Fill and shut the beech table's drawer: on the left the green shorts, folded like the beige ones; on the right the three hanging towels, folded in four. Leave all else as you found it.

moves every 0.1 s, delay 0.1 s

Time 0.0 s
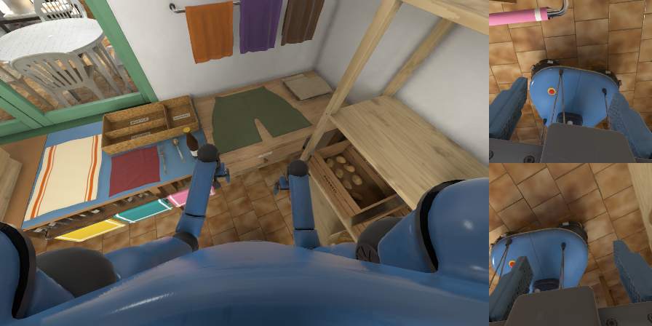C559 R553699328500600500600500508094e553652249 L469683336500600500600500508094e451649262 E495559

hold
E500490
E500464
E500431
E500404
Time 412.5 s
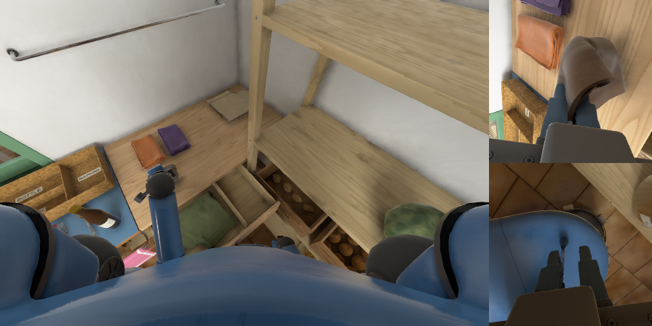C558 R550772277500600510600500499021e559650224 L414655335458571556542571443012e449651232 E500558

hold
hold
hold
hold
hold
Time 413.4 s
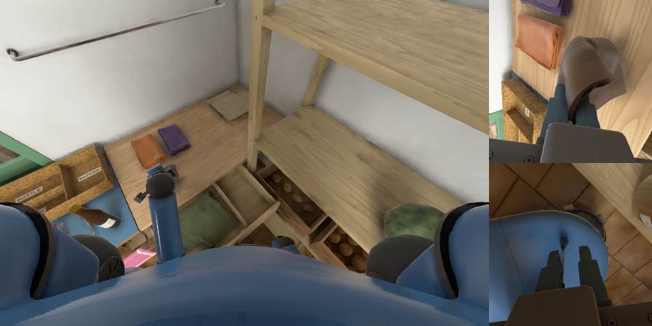C558 R550772277500600510600500499021e559650224 L415655335458571556543571443012e449651232 E500558

L516494504
L521493505502500502500
L526492506503501502500
L529492507503501502500
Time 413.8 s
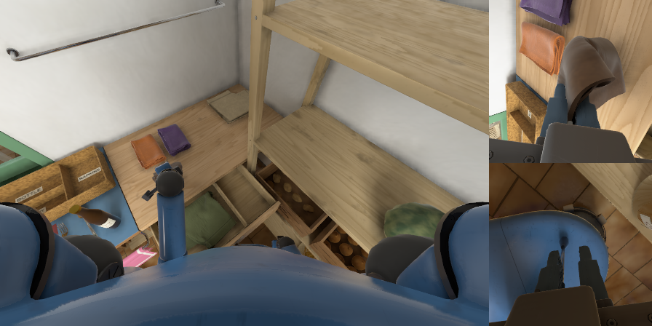C558 R550772277500600510600500499021e559650224 L422652336456569558541573445012e447651233 E500558

L531493506503500502500
L531496506503500502500
L531498505
L531499504
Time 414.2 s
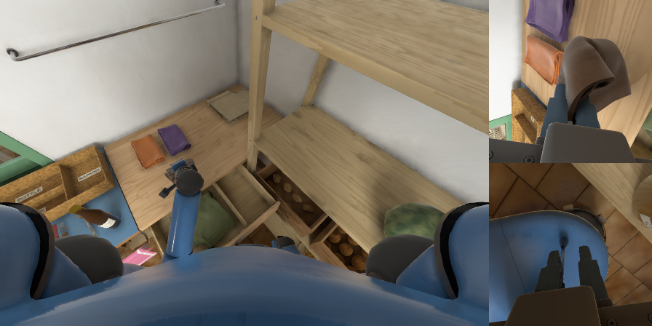C558 R549772277500600510600500499021e559650224 L436650339455566560539575447012e445652236 E500558

L532500503501500501500
L532500503
L532501502
L532501502
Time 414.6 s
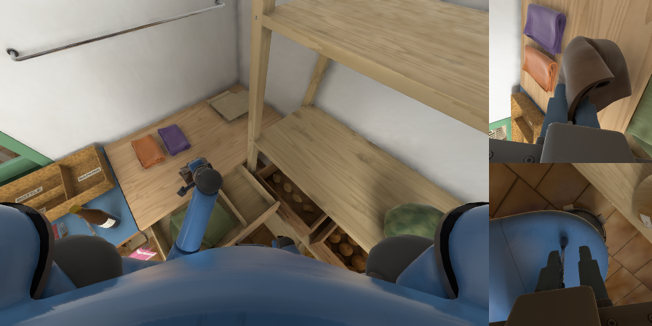C558 R550772277500600510600500499021e559650224 L450650340454565561539576448012e446652242 E500558

L532501501
L532501501502500500500
L532501501
L532502501
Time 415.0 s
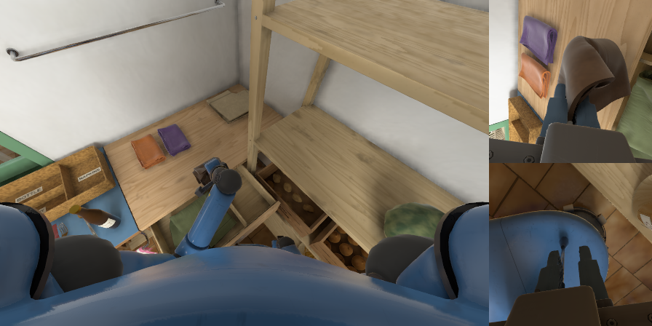C558 R549772277500600510600500499021e559650224 L463651340454565561539576448012e449652248 E500558

L533503501499501500500
L535505501498501499500
L536507500498500499500
L535510500498500499500
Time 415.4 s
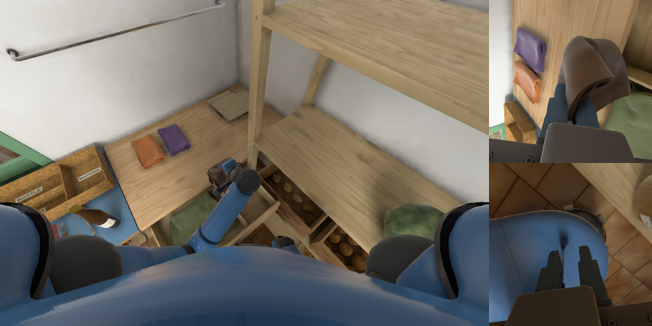C558 R550772277500600510600500499021e559650224 L480653341455566560540575447012e456651254 E500558

L531511500499500498500
L526513499498500498500
L518518499497501498500
L512522500496501497500
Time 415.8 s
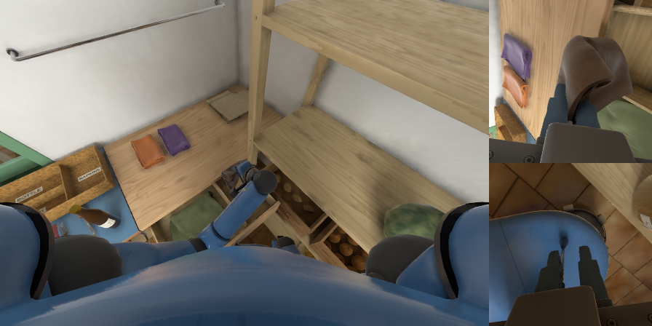C558 R549772277500600510600500499021e559650224 L493658340456569558541572445012e462650259 E500558

L508525500496500497500
L505525499497500497500
L503521499497500497500
L501515499
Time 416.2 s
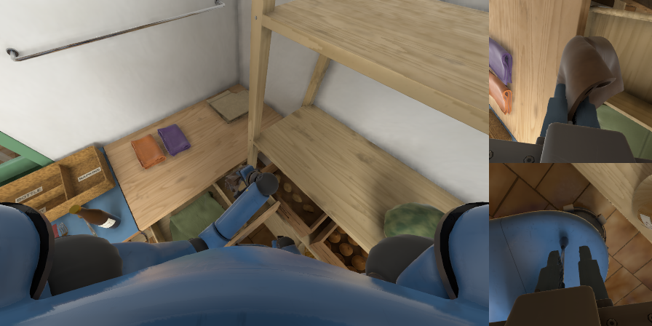C558 R549772277500600510600500499021e559650224 L496668340459573555544568442012e462650259 E500558

L501508500
L500502500499500499500
hold
L500500500499500499500
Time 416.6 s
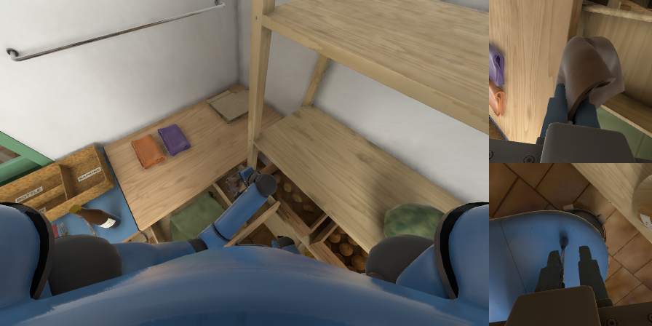C558 R549772277500600510600500499021e559650224 L496672340460575553545566440012e462650258 E500558

hold
hold
L500499499
hold
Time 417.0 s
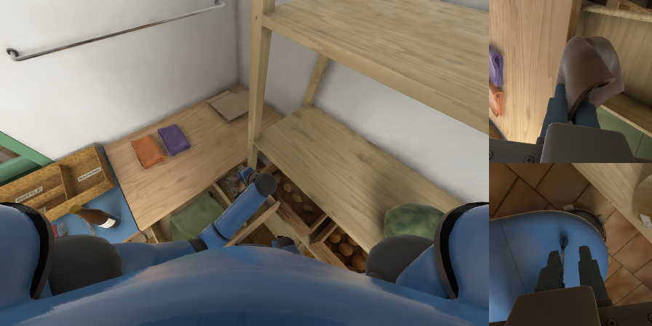C558 R549772277500600510600500499021e559650224 L496672340461575553545566440012e462650258 E500558

hold
hold
hold
L500500500
